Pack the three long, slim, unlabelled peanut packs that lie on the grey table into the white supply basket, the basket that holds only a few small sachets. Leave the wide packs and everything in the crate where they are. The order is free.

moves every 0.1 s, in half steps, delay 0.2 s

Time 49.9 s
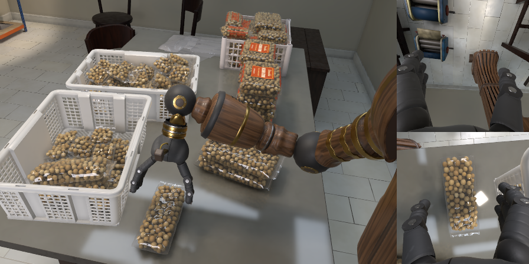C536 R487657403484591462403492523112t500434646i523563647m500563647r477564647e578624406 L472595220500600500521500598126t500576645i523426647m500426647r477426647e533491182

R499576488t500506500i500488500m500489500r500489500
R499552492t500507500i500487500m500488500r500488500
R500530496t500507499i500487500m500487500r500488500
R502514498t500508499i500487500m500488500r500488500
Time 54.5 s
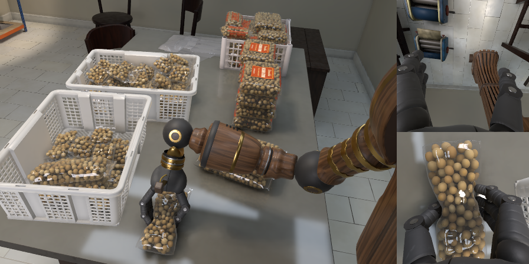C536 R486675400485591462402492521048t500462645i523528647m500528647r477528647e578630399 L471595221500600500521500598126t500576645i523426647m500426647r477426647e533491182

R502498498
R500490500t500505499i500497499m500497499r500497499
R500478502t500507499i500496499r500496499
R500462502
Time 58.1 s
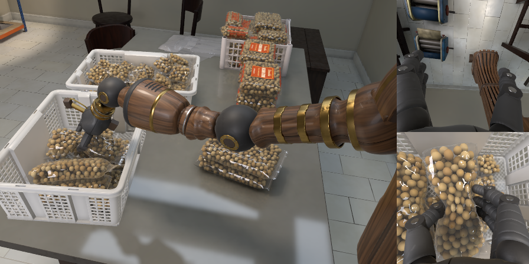C536 R425655453450583525508476597041t500467645i523524646m500525647r477526646e528599396 L471595221500600500521500598126t500576645i523426647m500426647r477426647e533491182

R502512498r500496500
R500506498 L502498496
L502500498
Rm500497499
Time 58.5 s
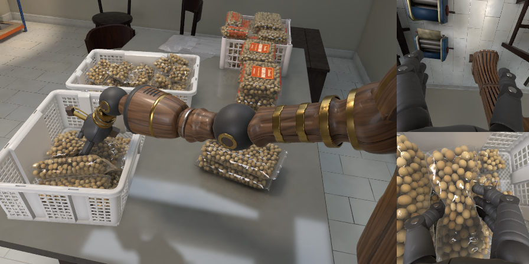C536 R425659453450583525508476597041t500467645i523524646m500525647r477525646e527598396 L472595220500600500521500598126t500576645i523426647m500426647r477426647e533491182

hold
L500498500
hold
hold
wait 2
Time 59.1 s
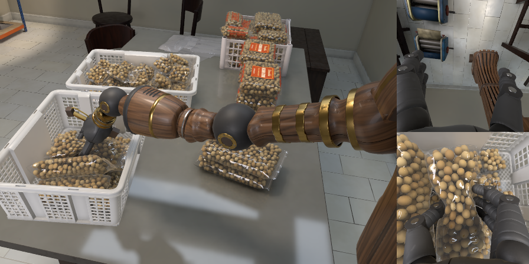C536 R425659453450583525508476597041t500467644i523524646m500525646r477525647e527598396 L472595220500600500521500598126t500576645i523426647m500426647r477426647e533491182

hold
hold
hold
R502498500
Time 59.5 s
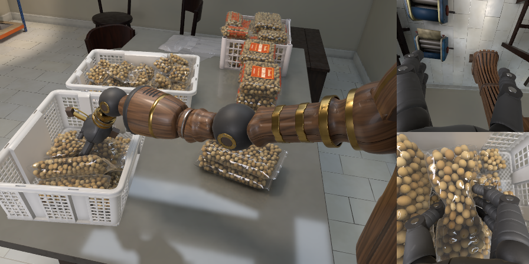C536 R425659454450583525508476597041t500467644i523524646m500525646r477525647e527598396 L471595221500600500521500598126t500576645i523426647m500426647r477426647e533491182

R498500498500500502500
hold
hold
hold
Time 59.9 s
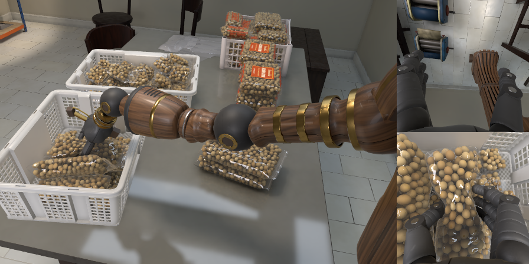C536 R425660453449582525508476597040t500467644i523524646m500525646r477524647e527598396 L472595220500600500521500598126t500576645i523426647m500426647r477426647e533491182

hold
R502498500
R502498502 L500500502
hold
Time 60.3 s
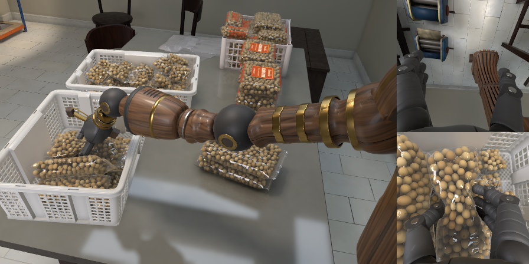C536 R425659453449582525508476597040t500467644i523524646m500525646r477525647e527598395 L472595220500600500520500598126t500576645i523426647m500426647r477426647e533491182

Ri500497500
hold
hold
Rt500505499
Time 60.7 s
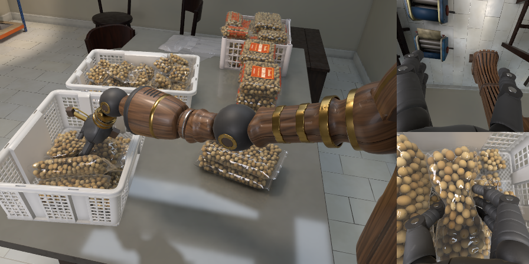C536 R425659453449582525508476597040t500467644i523524647m500525646r477524647e527598396 L471595221500600500521500598126t500576645i523426647m500426647r477426647e533491182

hold
hold
R502498498 L504498498
L506498499
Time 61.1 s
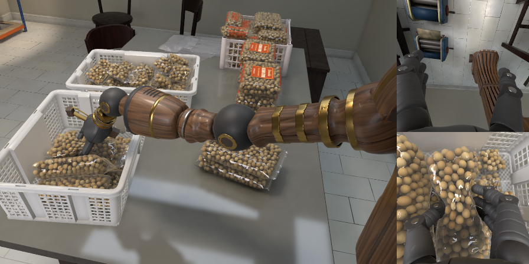C536 R424660453449582525508476597040t500467644i523524647m500525646r477524647e527598396 L471595221500600500520500598126t500576645i523426647m500426647r477426647e533491182

R502498500 L502498500
R500500502i500498499 L496500502
Rt500499500i500505500m500505500r500504500
Rt500490501i500516501m500516501r500516501
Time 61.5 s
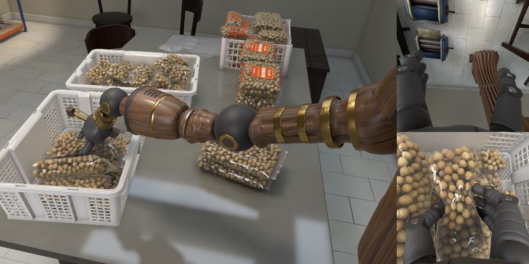C536 R425659453449582525508476597040t500467644i523524647m500525646r477525647e527598395 L472595220500600500521500598126t500576645i523426647m500426647r477426647e533491182

Rt500484501i500522500m500522501r500522500 L502498500
Rt500485500i500518499m500518500r500519499
R502498500t500487499i500511499m500510499r500511499
Rt500490499
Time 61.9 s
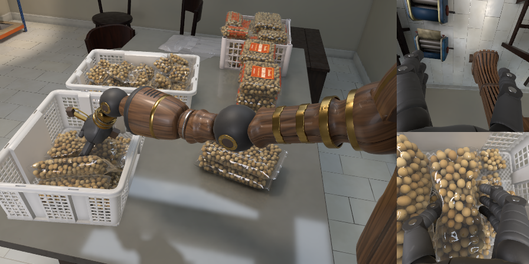C536 R425659453449582525508476597072t500455645i523543647m500544647r477544647e527599396 L471595221500600500521500598126t500576645i523426647m500426647r477426647e533490183

R500498498
hold
hold
R496500498t500499500
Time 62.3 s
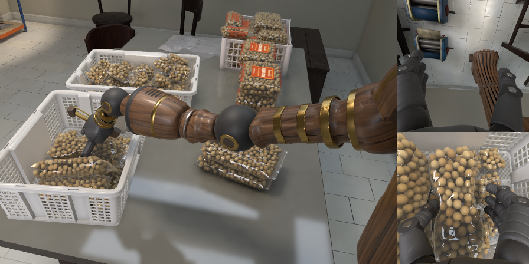C536 R425659454449582525508476597084t500446645i523548647m500548647r477548647e528599396 L472595221500600500521500598126t500576645i523426647m500426647r477426647e533491182

Rt500501500
Rt500502500
Rt500502500
Rt500502500
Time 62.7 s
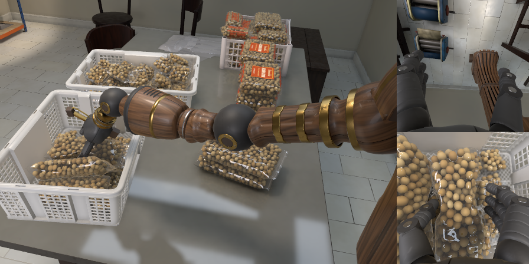C536 R424659453449582525508476597083t500447645i523548647m500548647r477548647e527598396 L472595220500600500520500598126t500576645i523426647m500426647r477426647e533491182

Rt500502500
Rt500502500
Rt500502500
Rt500502500
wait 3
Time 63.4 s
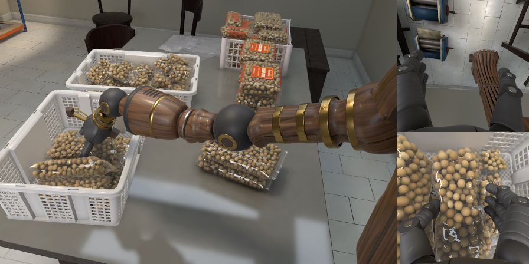C536 R424659453449582525508476597080t500451645i523548647m500548647r477548647e527598396 L472595220500600500520500598126t500576645i523426647m500426647r477426647e533491182

hold
Rt500500501
R502492502t500492501i500508500m500508500r500508500
R504476502t500482500i500515500m500515500r500515500
